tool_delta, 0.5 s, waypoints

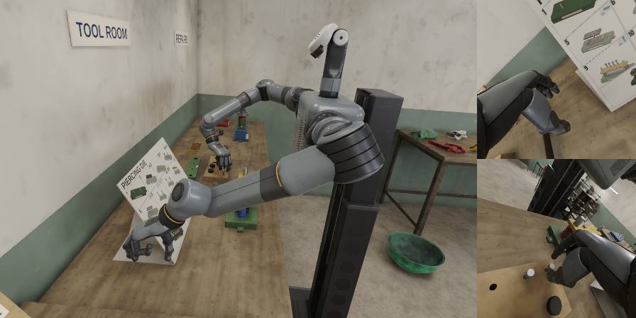R -39 566 1244, 6 100 -7, 66 -9 -74, 14, tips 17 25 124, 25 68 125, 6 44 74, -13 40 66. L -194 520 576, 0 100 0, 100 0 -6, 65, tips 17 -6 123, 27 -87 125, 6 -87 125, -13 -40 66. Base. Camera 633, 2 38 92, 100 -6 0

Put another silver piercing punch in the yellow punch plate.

R500499507500500500495t500506500i500496500m500500500r500501499 L500500500t500500500i500500500m500499499r500500500 B500500500
